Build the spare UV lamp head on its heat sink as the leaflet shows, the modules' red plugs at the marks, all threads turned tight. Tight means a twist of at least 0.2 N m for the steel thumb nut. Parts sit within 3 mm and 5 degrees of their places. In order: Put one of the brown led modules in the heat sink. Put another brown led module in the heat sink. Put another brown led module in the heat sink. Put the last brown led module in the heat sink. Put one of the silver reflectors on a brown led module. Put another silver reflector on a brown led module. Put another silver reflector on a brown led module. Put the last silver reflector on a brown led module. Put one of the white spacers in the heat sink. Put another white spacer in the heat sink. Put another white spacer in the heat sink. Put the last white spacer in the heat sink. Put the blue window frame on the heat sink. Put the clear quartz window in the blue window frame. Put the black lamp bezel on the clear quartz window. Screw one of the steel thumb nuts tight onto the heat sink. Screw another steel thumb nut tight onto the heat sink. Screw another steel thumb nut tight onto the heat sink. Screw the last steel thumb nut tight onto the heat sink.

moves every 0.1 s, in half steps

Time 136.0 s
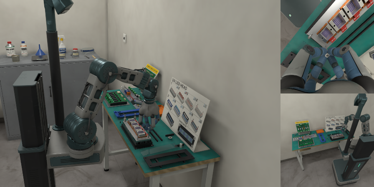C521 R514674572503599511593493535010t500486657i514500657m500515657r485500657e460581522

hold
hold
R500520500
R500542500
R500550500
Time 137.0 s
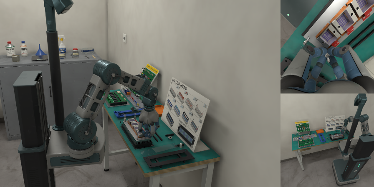C521 R514684572503599511593493535009t500486657i514500657m500514656r485500657e464583525

R500500500
Rt500501499i498500499m500498499r502500499
Rt500499500i499500500m500499500r501500500
Rt500498500i502500500m500502500r498500500
Rt500496500i504500500m500504500r496500500
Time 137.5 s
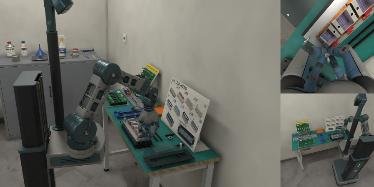C521 R514684572503599511593493535012t500484657i515500658m500516657r484500657e464583525

hold
Ri503500500m500502500
Rt500499500i502500500
Rm500501500r499500500
Rm500501501
hold
R500492500
R500480500
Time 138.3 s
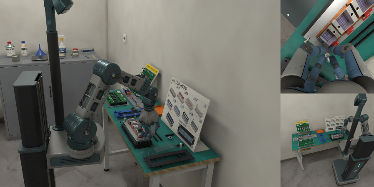C521 R514684572503599511593493535019t500481657i519500658m500519658r481500657e463583525

R504460500
R512438499500496500500
R534434494500486500500
R563446490502470498500
R587468485503456496500
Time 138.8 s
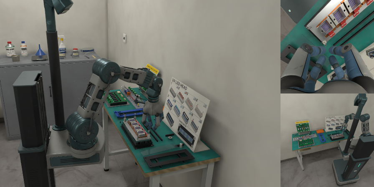C521 R521670571503599512589492545019t500481657i519500658m500519658r481500657e465581522

R593486485503448494500e561528505
R593496485503444494500
R591500485503442492500
R593504485503446492500
R593506485503454492500
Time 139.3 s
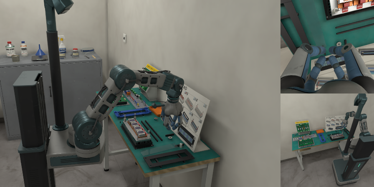C521 R545668566501599516556486582019t500481657i519500658m500519658r481500657e483589523

R581510486501466494500
R561518490501482496500
R536516496
hold
R502500500500500498500
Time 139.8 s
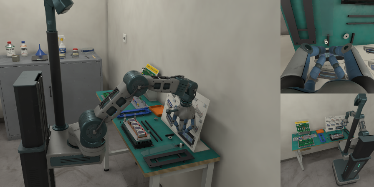C521 R559671564501598517541484590019t500481657i519500658m500519658r481500657e494595523

hold
R500500500
R500504500
R500518502
R501538506498502500500
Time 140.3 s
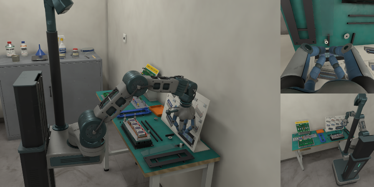C521 R559673564501598517541484590019t500481657i519500658m500519658r481500657e494595524

R499560510496504499500e502526514
R499572512
R499566512
R501556508
R500542504
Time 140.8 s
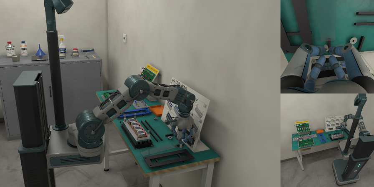C521 R559689567502599515542485589019t500481657i519500658m500519658r481500657e496601527

R500530500
R500524500
R500520500
hold
hold
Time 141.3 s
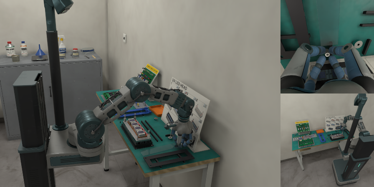C521 R559695567502599516542485589019t500481657i519500657m500519658r481500657e497603528

hold
R500502500t500504500i496500500m500494500r505500500
hold
Rt500504500i495500500m500494500r505500500
Rt500504500i495500500m500494499r505500500
Rt500499500m500499499r505500500
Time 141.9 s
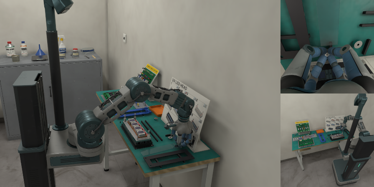C521 R559694567502599516542485589010t500485658i515500658m500514658r486500658e497603528

Rt500502499i497500499m500495498r503500498
Rt500503498i496500497m500494497r504500497
hold
R500496500
R500480500
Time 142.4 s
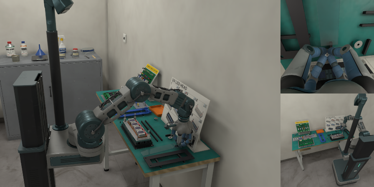C521 R559694567502599515542485589009t500485657i514500657m500513658r486500657e497603528

R498450500500502500500
R496418500500506500500
R482400500498512500500e467462490
R460394499496522502500
R433410498496534502500
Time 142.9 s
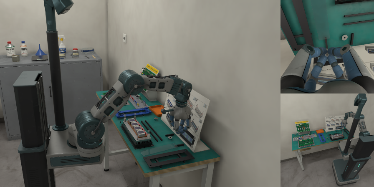C521 R553671567504599514553486583009t500485657i514500657m500513658r486500657e490594526

R411436499497542504500
R395464499497546504500
R387484498497546504500
R385496498496546502500
R383500498496546502500
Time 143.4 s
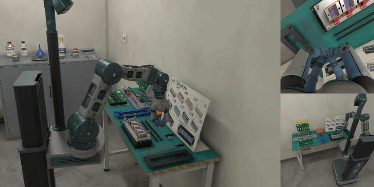C521 R525665566507599509583489555009t500485657i514500657m500513658r486500657e466582521

R383502498496540502500
R381502497498532502500
R395506497498522502500e442476469
R423514497500512502500e469482474
R458516499e490492485
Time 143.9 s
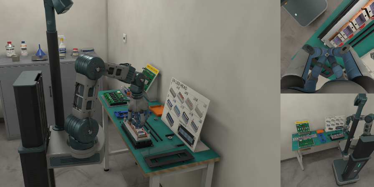C521 R499667566509599506593490535009t500485657i514500657m500513658r486500657e448575514

R482508500
hold
R500500500498500502500
hold
hold
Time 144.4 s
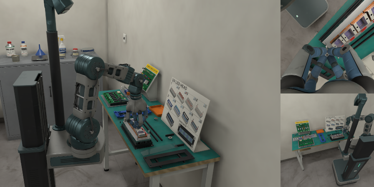C521 R498667566507600505593491535009t500485657i514500657m500513658r486500657e447575514

R502514500
R504528500e515500504
R502530502e517500504
R502522502e509500505
R498510500e502500504
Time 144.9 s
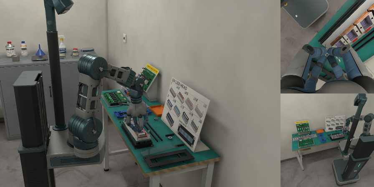C521 R499673566507600505593491535009t500485657i514500657m500513658r486500657e450575515

R498504500
hold
hold
hold
R500520498
R500542500
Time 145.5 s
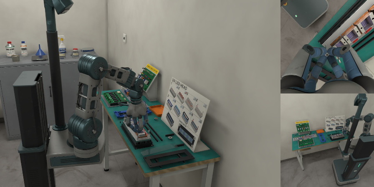C521 R498675566507600505593491535009t500485657i514500657m500513658r486500657e451575516

R500550500
R500544500i497499499
R500526500
R500510500
hold
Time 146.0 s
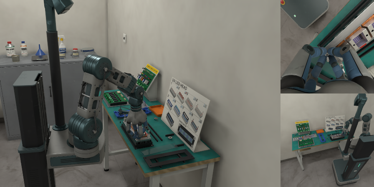C521 R498684566507600505593491535009t500485657i515500657m500513658r486500657e454576519

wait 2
Rt500501500i498500500m500497499r502500499
Rt500500501i501500500m500501500r501500500
Rt500498500i502500500m500502500r498500500
Rt500496500i504500500m500504500r496500500
hold
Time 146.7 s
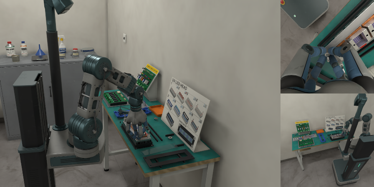C521 R498684566507600505593491535015t500482658i517500657m500516658r483500657e454576519

Rt500498500m500505500r497500500
Rm500503500r498500500
Ri501500500
hold
Rt500499500
R500492500
R500480500
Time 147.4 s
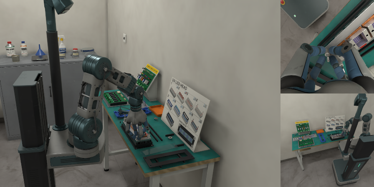C521 R498683566507600505593491535020t500481657i519500658m500520658r481500657e454576519

R500462500m500500499
R500444500497500504500
R502442502493500509500
R502456502491500511500
R502476502491500511500
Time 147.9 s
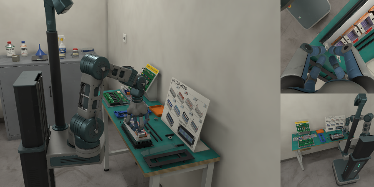C521 R498671566503600502593497536020t500480658i519500658m500520657r481500657e453575516

hold
hold
hold
hold
Rt500488500i512500500m500512500r488500500
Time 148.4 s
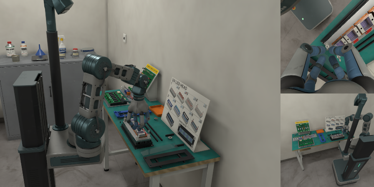C521 R499670566500600500593500536021t500480658i520500658m500520657r481500657e454575517

Rt500481500i524500500m500524500r476500500
Rt500469500i531500500m500532500r466500500
Rt500466500i538500500m500537500r462500500
Rt500462500i539500500m500539500r461500500
Rt500462499i540500499m500540499r461500499
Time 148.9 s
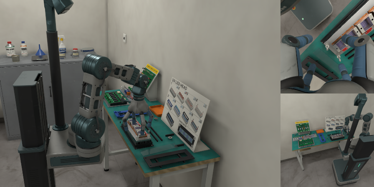C521 R499670566500600500593500536121t500430659i569500659m500569658r430500659e454575517

Rt500473500i530500499m500530499r471500499
Rm500518499r482500499
Rt500493499
R500498500t500499499i499500499m500499500r501500499
R500488500t500504500i496500500m500495500r505500500
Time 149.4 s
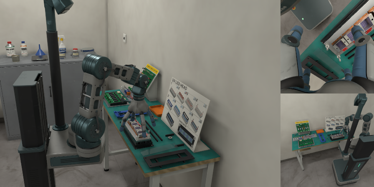C521 R498670566500600500593500536160t500408657i591500658m500592658r408500658e454575517

R500474500t500505500i496500500
R495466521500502500500t500505500i495500500m500495500r505500500
R490466552t500504500i496500500m500496500r504500500
R486476586500508500500t500503501i495500502m500494502r505500502
R481490607500514500500t500501500i500500499m500499500r500500499
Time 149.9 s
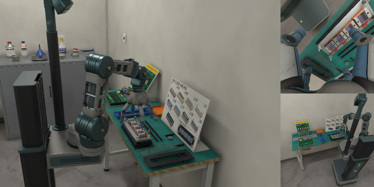C521 R496662579500600500595500531149t500416658i584500659m500584658r416500659e457575520

R478500618500522500500t500503500i495500501m500495501r505500501e536518576
R477502622500528500500t500508501i487500502m500488502r512500502
R476502620502532500500t500499499i501500499m500502499r499500499
R478502618502534500500m500505498
R480500615502536500500i507500498m500507498
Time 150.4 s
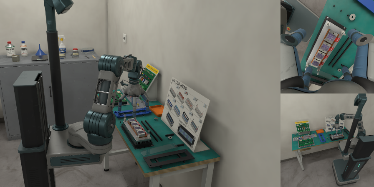C521 R491662610500600499600500504147t500416657i583500658m500583658r417500658e466581542

R480500615502536500500r497500499
R480500617502536500500
R478502618502536500500e518542599
R478502618502534500500
R478500618502532500500
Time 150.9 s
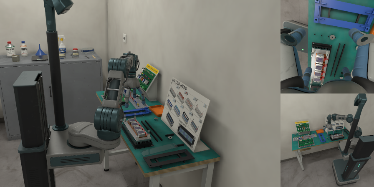C521 R486662641500600499596500472149t500416657i584500658m500584658r416500657e473590568

R480500619502526500500
R478504618502520500500
R482508597502512500500
R486512570
R495510539
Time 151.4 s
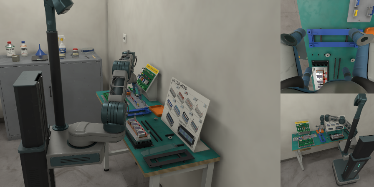C521 R482664666500600499591500459149t500416657i584500658m500584658r416500657e475600593

R498506514502500500500
hold
hold
hold
R502520500
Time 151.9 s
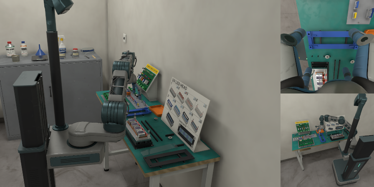C521 R481665667500600500591500459149t500416657i584500658m500584658r416500657e475600595

R502546498
R502580498
R500602498e496542500
R502608498
R502598500
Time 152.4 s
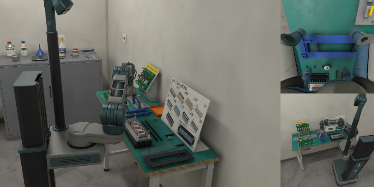C521 R482688666500600499591500459149t500416657i584500658m500584658r416500657e475608596

R500572500
R500548500
R500522500
hold
hold
hold
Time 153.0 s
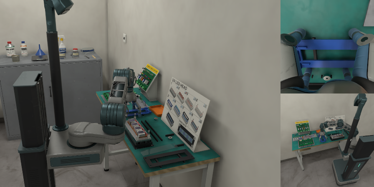C521 R482697666500600500591500459149t500416657i584500658m500584658r416500657e475612597

Rt500506500i495500500m500495500r505500500
hold
Rt500506500i495500500r505500500
Rt500506500i495500500m500496500r505500500
Rt500506500i495500500m500496500r505500500
Rt500506500i495500500m500496500r505500500
Rt500500501i495500500m500496500r501500500
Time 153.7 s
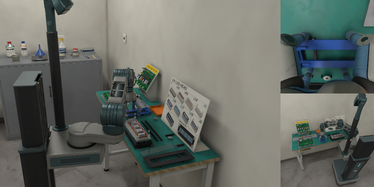C521 R482697666500600500591500459131t500425657i575500657m500576658r424500657e475612597

Rt500502500i499500500m500499500r502500500
Rt500511501i487500502m500487502r515500502
Rt500521500i473500501m500473501r530500501
Rt500526499i463500498m500462498r539500498
Rt500525499r538500498
R500492500m500464498
R500478500
R502450498500498500500
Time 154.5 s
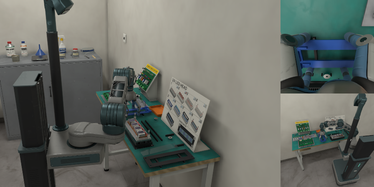C521 R482694666500600500591500459125t500429657i572500658m500573658r426500658e475611597

R501420492500494498500
R505402477502484498500e496458464
R510402452500468500500e499458446
R517422427500454500500
R519452411500444500500
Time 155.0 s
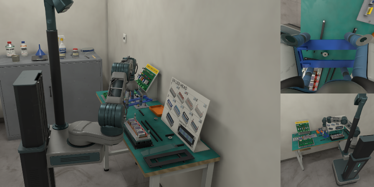C521 R484672655500600501599500485125t500429657i572500658m500573658r426500658e475600586

R521478405498438500500
R522488403498434500500
R522496403500432500500
R522498403500432498500
R523498405498432498500
